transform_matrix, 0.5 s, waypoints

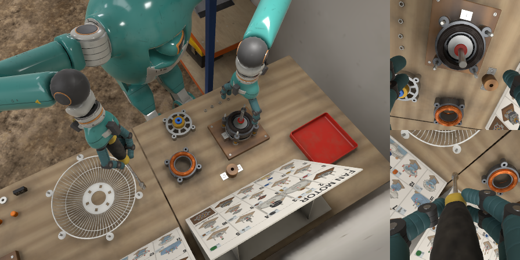R 438 -371 261, 35 0 -94, -52 83 -19, 15, tips 0 -17 145, 12 15 146, -12 16 146. L 498 3 175, 0 -1 -100, 100 -6 0, 112, tips 0 66 145, 12 -64 147, -12 -63 147. Base. Camera 777 -405 930, -37 29 -88, 66 75 -3
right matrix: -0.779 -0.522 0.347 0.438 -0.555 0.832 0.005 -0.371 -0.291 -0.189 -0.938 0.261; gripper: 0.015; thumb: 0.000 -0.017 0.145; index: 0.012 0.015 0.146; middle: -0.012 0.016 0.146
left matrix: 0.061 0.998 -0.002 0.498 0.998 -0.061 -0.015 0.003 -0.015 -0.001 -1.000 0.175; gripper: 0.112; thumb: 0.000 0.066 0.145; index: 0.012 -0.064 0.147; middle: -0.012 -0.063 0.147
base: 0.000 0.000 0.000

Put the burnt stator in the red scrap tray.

right gripper: 0.000; thumb: 0.000 0.004 0.135; index: 0.012 -0.002 0.138; middle: -0.012 -0.002 0.138
left matrix: 0.057 0.998 0.001 0.505 0.998 -0.057 -0.013 0.010 -0.013 0.002 -1.000 0.096; gripper: 0.113; middle: -0.012 -0.064 0.147
base: -0.001 0.000 0.000
